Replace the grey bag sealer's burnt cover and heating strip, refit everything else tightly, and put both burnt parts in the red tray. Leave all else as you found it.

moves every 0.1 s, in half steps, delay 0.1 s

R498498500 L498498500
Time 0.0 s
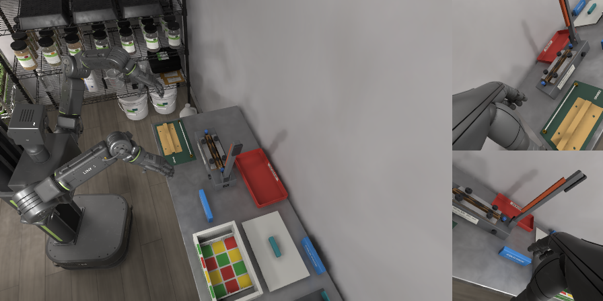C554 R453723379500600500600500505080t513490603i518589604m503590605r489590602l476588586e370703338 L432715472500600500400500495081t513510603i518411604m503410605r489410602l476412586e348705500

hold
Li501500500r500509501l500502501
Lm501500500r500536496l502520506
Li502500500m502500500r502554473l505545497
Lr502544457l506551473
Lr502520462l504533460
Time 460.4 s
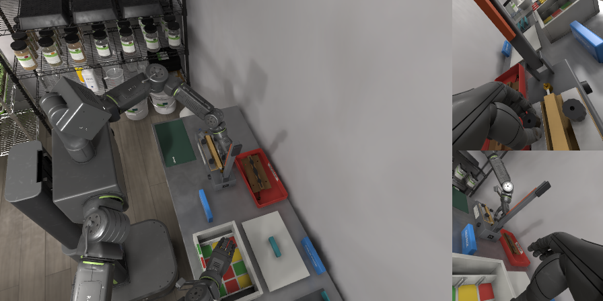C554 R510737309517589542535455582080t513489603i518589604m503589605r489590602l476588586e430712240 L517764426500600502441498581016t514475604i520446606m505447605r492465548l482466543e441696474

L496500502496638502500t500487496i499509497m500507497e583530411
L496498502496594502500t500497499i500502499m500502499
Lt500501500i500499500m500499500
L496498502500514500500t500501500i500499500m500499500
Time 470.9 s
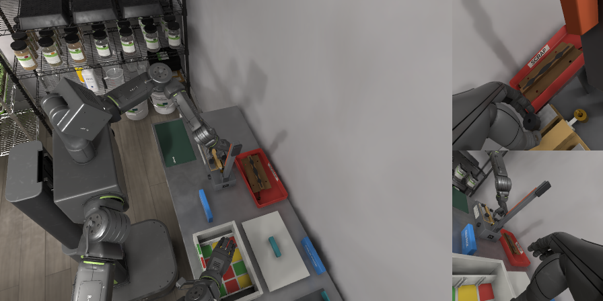C554 R510737309517589541535455582080t513489603i518589604m503589605r489590602l476588586e430713240 L516764426500600499406499466024t512478604i520442606m506441605r492467555l482467550e445690470

Lt500496500i500501500m499500500
Lt501497499i500504499m499503499
Lt501489497i499508498m499508497r500499498l500500499
Lt502482494i498513496m500512496r500500497l501500498
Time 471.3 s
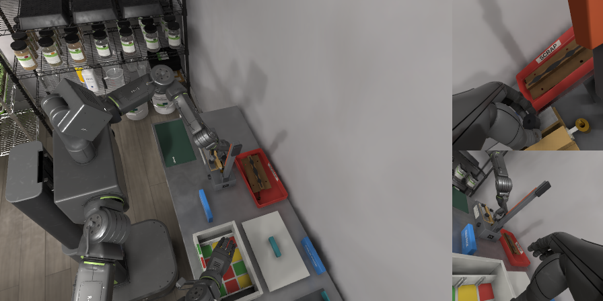C554 R510737310517589541535455582080t513489603i518589604m503589605r489590602l476588586e430713240 L516764426500600500410500457019t513476604i520445606m505444606r492467555l482467550e447690468

Lt501485495i498511496m500509496
Lt502483494i498512496m500509496r500500498l501500498
Lt502481493i498512496m500510496r500500498l500500498
Lt502480493i498513496r500500498
Lr500500498l500500498
L497498500500506500500r500500498
L496500502500544500500
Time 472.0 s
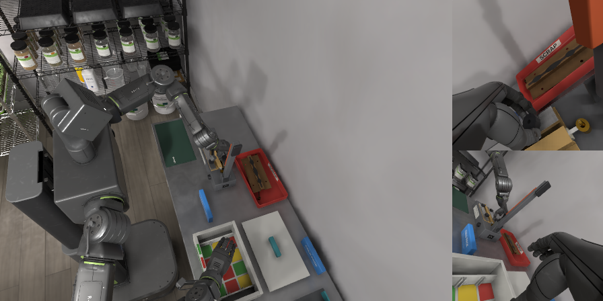C554 R510737309517589542535455582080t513489603i518589604m503589605r489590602l476588586e430713240 L516764426500600500410500457017t512475604i520446606m505446605r492467551l482467546e447690468

L496500502500590500500r500499498l500499498e460486534
L496500502500616500500t502486496i498510497m500508497
L493500502500618500500t502485495
L493500502500610500500t502482494i498512496m499509496r500499499l500499499
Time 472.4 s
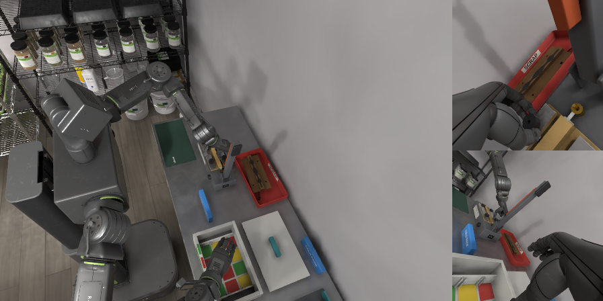C554 R510737309517589542535455582080t513489603i518589604m503589605r489590602l476588586e430713240 L516764426499600500400499495017t512475604i520446606m505446605r492466548l482466544e443688472

L496500502498598499500t502480493i498513496m499511496e497484500
L499498502498590499500t503481493i498514495e491534511
L500498503498586499500r499499499
L499500504498594499500
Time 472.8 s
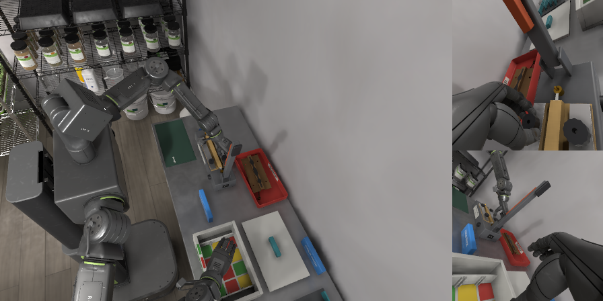C554 R510737309517589542535455582080t513489603i518589604m503589605r489590602l476588586e430713240 L516764426499600501414499552016t512475604i520446606m504446605r492465548l482465543e441686473

L499500504498614499500
L497500503498634499500
L497500503497648500500t499481493r500499500e577556424
L497498500497634500500t499488497i498508498m500506498e585526412
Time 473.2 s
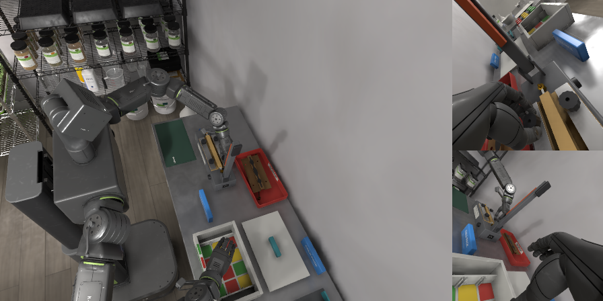C554 R510737309517589541535455582080t513489603i518589604m503589605r489590602l476588586e430713239 L517764426500600502460498591016t515475604i521446606m504447605r491464547l482465543e443700472

L497498500497590500500t500498500i500502500m500501500r500501500
Lt500501500i500499500m500499500r500501500
Lt500501500i500499500m500498500
L495500503503484500500t500501500i500498500m500498500
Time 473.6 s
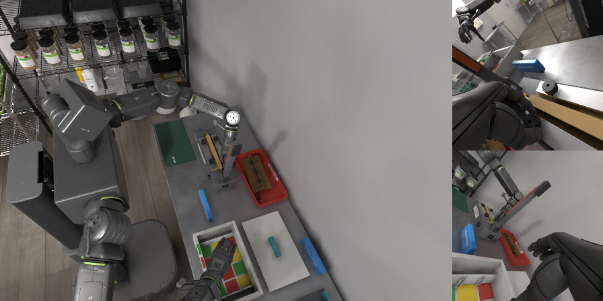C554 R510737309517589542535455582080t513489603i518589604m503589605r489590602l476588586e430713240 L517764426500600499518501598019t515477605i521445606m504446606r491465547l482465543e453704461

L496500502503438500500t500502500i500498500m500497500
L496500502503392500500t499506500i500494500m500494500r500500501l500501502e434474572
L496498502500362500500t498505500i499496500m501494500r500501503l500501503
Re501496498 L494496500498358499500t498503500m501496500l501502503e441426557
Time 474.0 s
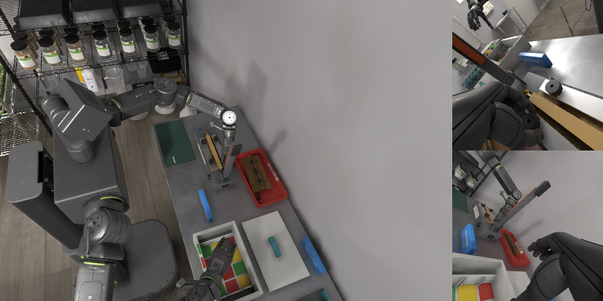C554 R510737309517589542535455582080t513489603i518589604m503589605r489590602l476588586e430713240 L517764426500600502492498600025t515479604i521442606m504442605r491465547l482465543e448703467

L494496498497378497500m501499500r500501505l501501504
L495496496495400496500i500499499
L497496497497416497500r500500504l500500503
L495498496497418500500r500500502e509450487
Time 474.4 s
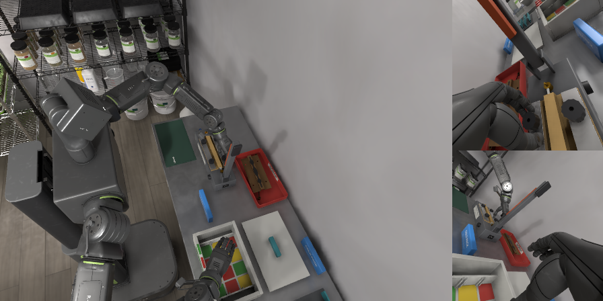C554 R510737310517589542535455582080t513489603i518589604m503589605r489590602l476588586e430712239 L516764426499600502427498568031t513482604i520439606m505439606r491466553l482467548e441690474

L495498496497412500500r500500502e496512505
L497498500498402499500l500500501
L500496503500386497500
L502496501501368496500t503503501
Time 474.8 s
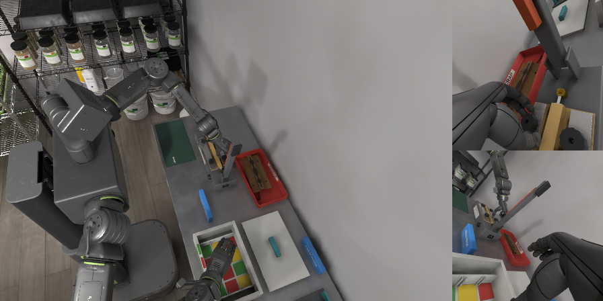C554 R510737309517589542535455582080t513489603i518589604m503589605r489590602l476588586e430712239 L516764426498600500403498525029t510480604i520438605m505439605r491466555l482467549e441687474

L501496498501382496500t503497501i500504501m500506500e546522461
L500498497503422497500i500510501m500511500
L499498502501464498500t501497500i500510500m500506499
Lt500496500m500501500
